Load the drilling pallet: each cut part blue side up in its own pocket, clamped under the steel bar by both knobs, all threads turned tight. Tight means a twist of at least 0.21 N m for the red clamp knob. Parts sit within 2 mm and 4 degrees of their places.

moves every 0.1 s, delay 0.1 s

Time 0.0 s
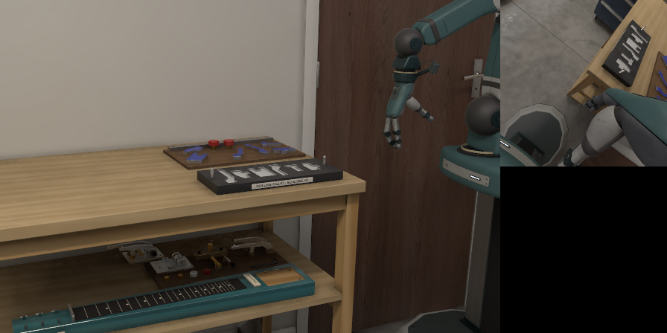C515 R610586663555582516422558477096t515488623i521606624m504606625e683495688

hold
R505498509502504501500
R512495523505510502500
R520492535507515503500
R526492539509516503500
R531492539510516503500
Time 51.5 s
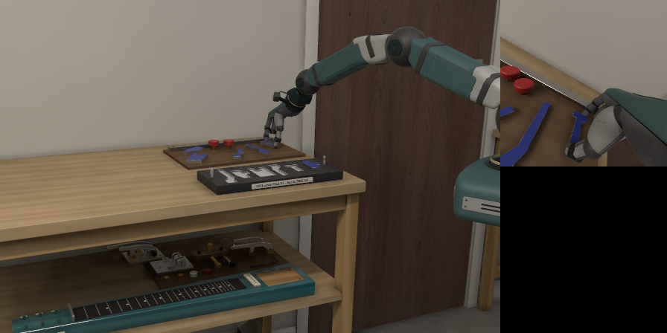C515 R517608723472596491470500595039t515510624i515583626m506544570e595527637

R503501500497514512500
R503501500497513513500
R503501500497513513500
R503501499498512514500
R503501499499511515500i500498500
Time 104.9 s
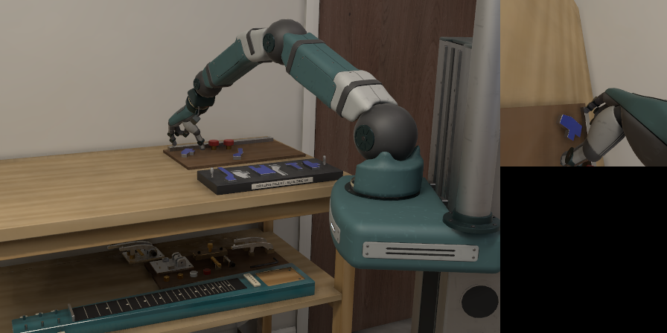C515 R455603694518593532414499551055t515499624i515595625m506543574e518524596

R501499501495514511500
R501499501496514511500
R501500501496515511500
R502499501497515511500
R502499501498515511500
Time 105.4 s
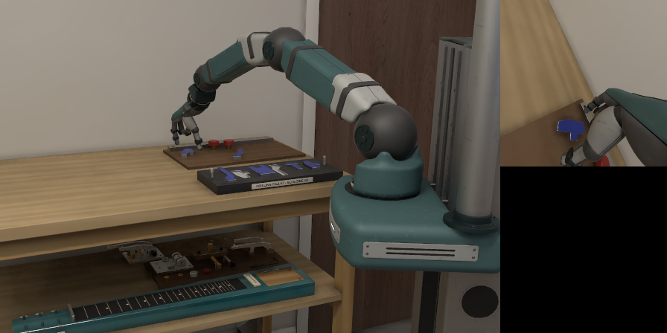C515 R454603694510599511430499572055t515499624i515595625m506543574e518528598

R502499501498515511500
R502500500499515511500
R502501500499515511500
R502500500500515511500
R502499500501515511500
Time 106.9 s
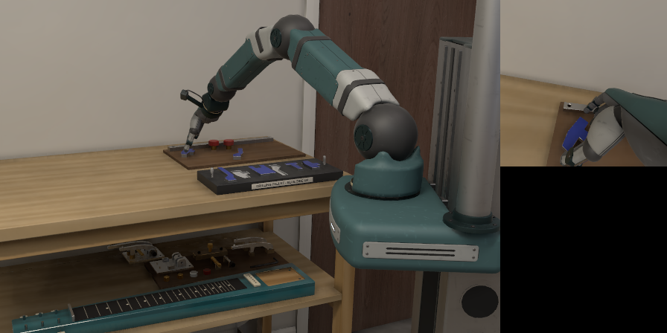C515 R455603694453588501502500600055t515499624i515595625m506543574e523519596

R501505498508511513500
R501507498508510512500
R501510499507507509500
R501511499504504505500
R501508500
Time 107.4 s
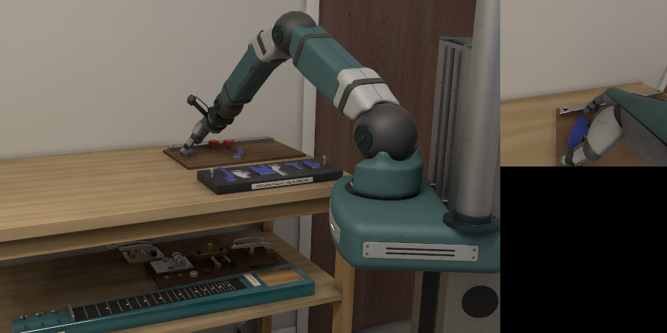C515 R455606694435575513519500598055t515499624i515595625m506543574e523519596

R500503500
hold
hold
hold
R501500500t500508500i500495500
Rt500514500i500489500
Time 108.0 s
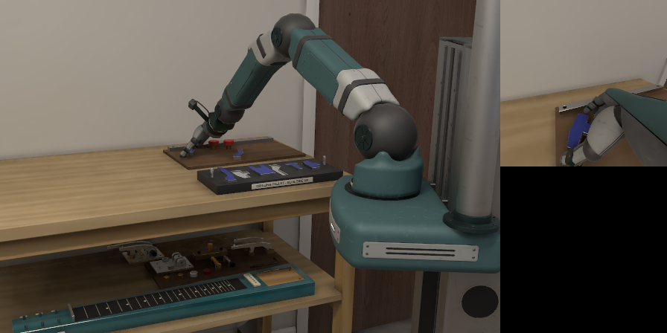C515 R455608694434574513519500598054t515500624i515594626m506543574e523520596

Ri500489500
Rt500505500i500489500
Ri501499500m500500499
Rm500500498
R500500500500499499500m500500497
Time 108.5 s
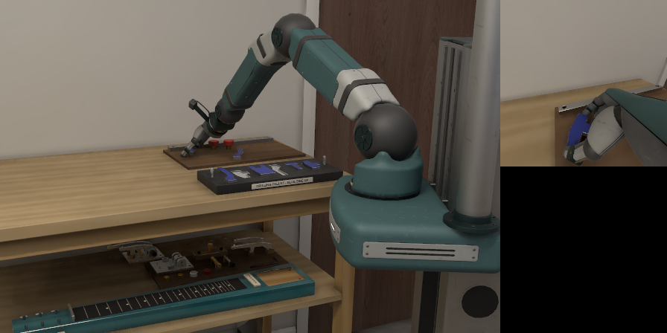C515 R455608694434574513520500598044t515506624i515588625m506543574e523520596

R499499501497496495500i500499500
R499499502493493492500
R499499502492492490500
R499499502492491489500
R499499502493490489500
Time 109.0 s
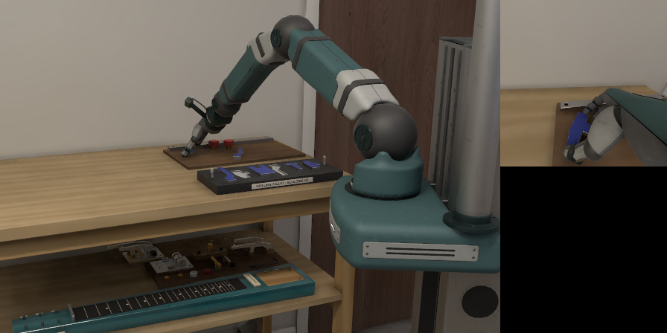C515 R455607694447585504508500600044t515507624i515589625m506543571e523521597

R499499502493489489500
R499499501494489489500
R498499502495489489500
R498499502496488490500t500502500i500497500m500500499
R498500502496489490500
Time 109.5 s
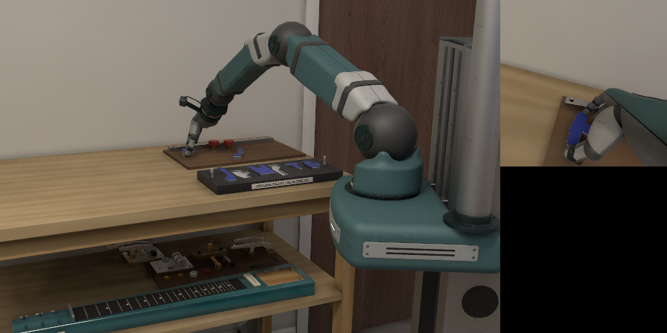C515 R455607694466594496488500599044t515507624i515589625m506543571e521525598

R499500501497493494500
R499500500499497498500
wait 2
Rt500504501i500496501
Rt500509500i500491501m500500499
Rt501515499i501485500m500500497
R500499500t501516499i501484500
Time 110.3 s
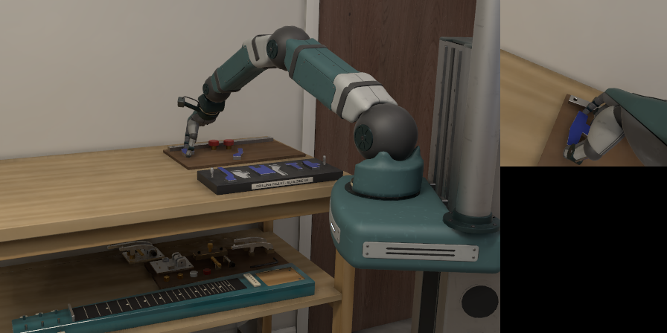C515 R454607694472596495482500598043t515508624i515588626m506543570e521526599

R500494500t501516499i501484499m500500497
R500487500i501484499m500500497
R502477497m500500497
R505469493500501500500m500500497
R513468480500503501500
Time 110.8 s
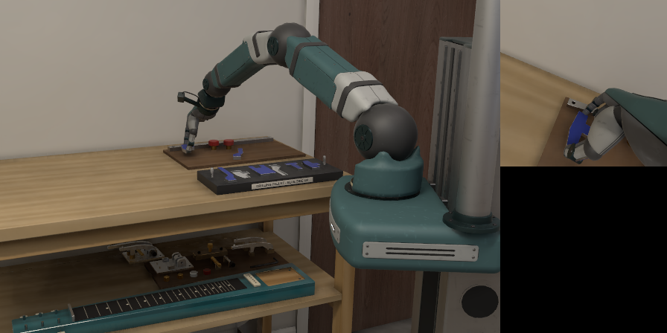C515 R455601694472596495482500598042t515508624i515587625m506543565e522521597

R520473466500504501500t501517499m500501498
R525483456501505501500
R526492452500506501500
R526499451500506501500
R525500450500506501500
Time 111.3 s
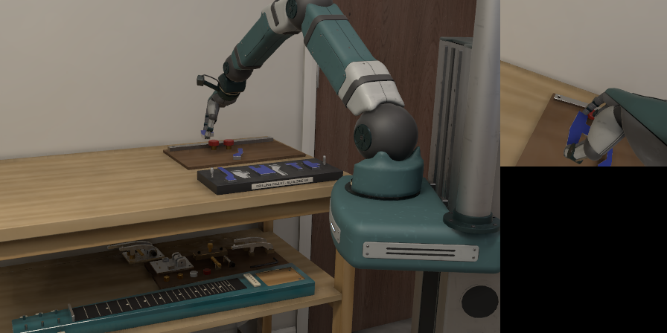C515 R474591683469595498490499600043t515508624i515587625m506544563e534499585

R524500449500506502500
R523500448500507502500
R521501448500506501500
R519501448500506501500
R516500453500506501500
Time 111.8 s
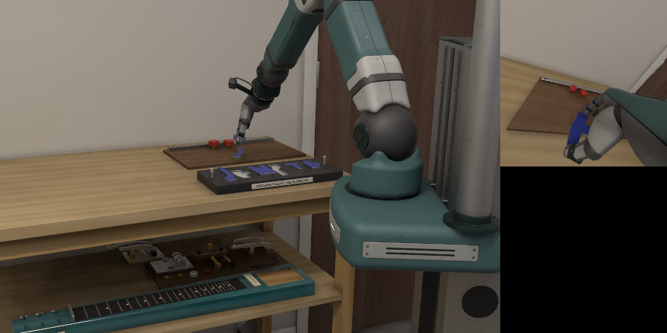C515 R497591665467594501501499600043t515508624i515587625m506544563e545486571

R513500462500505501500
R508501478
R503501492499501500500
hold
hold
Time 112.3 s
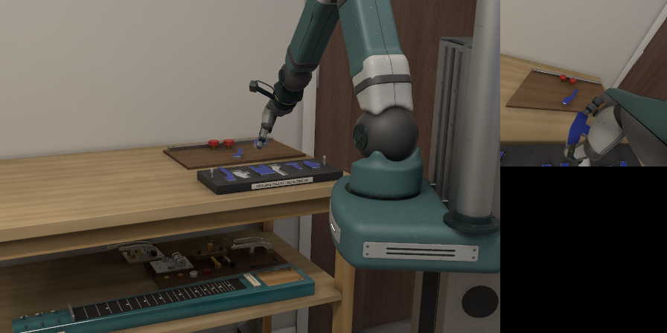C515 R507591656465594503507499600043t515508624i515587625m506544563e549483565

hold
B500500507
B500500521
B500500538
B500500552
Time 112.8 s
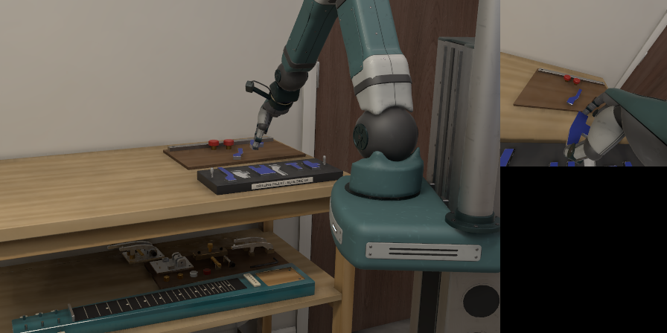C515 R500592652465594501502500600043t515508624i515587625m506544563e547483564

R499500500 B500500563
B500500571
B500500575
B500500576
R499499500 B500500573
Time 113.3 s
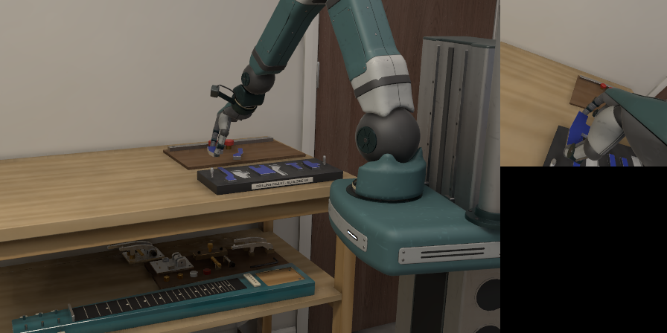C515 R472592629466594492477500597043t515508624i515587625m506544563e539483556

B500500566
B500500557
R501500500500500500500 B500500545
B500500530
B500500514
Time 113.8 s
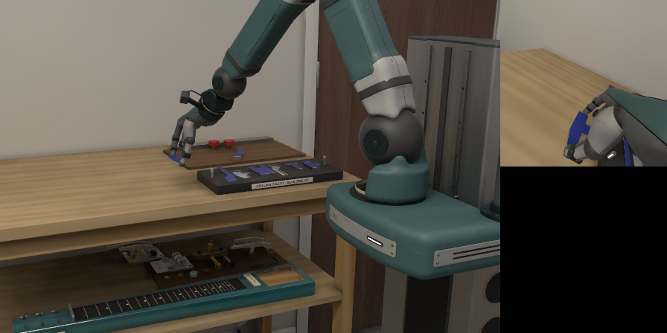C515 R455591608468594486459500591043t515508624i515587625m506544563e535483548

R501500500 B493500504
B480500500
B464500501
B451500502
B443500503
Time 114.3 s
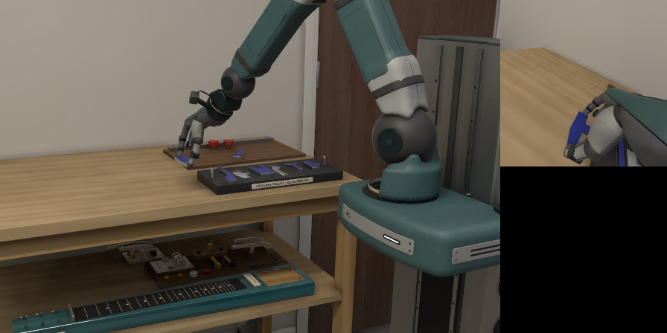C515 R466592612469594486458500591043t515508624i515587625m506544563e547483553

B442500504
B447500504
B457500503
B472500502
hold
